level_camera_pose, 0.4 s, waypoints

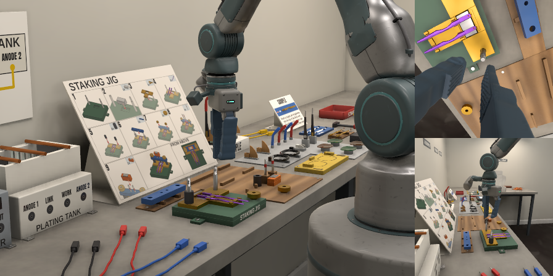R 28 350 1487, 0 100 1, -32 -1 95, 26. Base. Camera 454, 0 21 98, 100 1 0
R507587622500600501468499595026 B500500500

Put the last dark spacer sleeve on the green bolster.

R519593639500600501431500573026
